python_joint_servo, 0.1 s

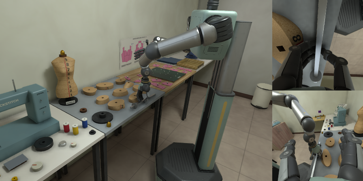R joints -16 48 19 113 -65 34 129, 432 -237 334, 31 94 -16, 94 -33 -12, 126, tips 0 -75 145, 23 74 147, 0 74 147, -23 74 147. L joints 68 -6 -113 72 -66 -17 136, 421 -70 22, 3 5 -100, -84 55 0, 9, tips 0 15 144, 23 -11 147, 0 -11 147, -23 -11 147. Torso joints 822. Base. Camera 452 1197 674, 2 -91 -41, -100 -4 5
right.servo_j([-0.273, 0.842, 0.335, 1.970, -1.140, 0.597, 2.258])
right.gripper.move(0.126)
right.move_thumb(0.000, -0.075, 0.145)
right.move_index(0.023, 0.074, 0.147)
right.move_middle(0.000, 0.074, 0.147)
right.move_ring(-0.023, 0.074, 0.147)
left.servo_j([1.189, -0.108, -1.967, 1.249, -1.159, -0.288, 2.380])
left.gripper.move(0.009)
left.move_thumb(0.000, 0.015, 0.144)
left.move_index(0.023, -0.011, 0.147)
left.move_middle(0.000, -0.011, 0.147)
left.move_ring(-0.023, -0.011, 0.147)
torso.move(0.822)
base.move(0.000, 0.000, 0.000)

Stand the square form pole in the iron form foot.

left.servo_j([1.192, -0.106, -1.964, 1.254, -1.163, -0.288, 2.382])
left.gripper.move(0.000)
left.move_thumb(0.000, -0.014, 0.128)
left.move_index(0.023, 0.006, 0.139)
left.move_middle(0.000, 0.006, 0.139)
left.move_ring(-0.023, 0.006, 0.139)
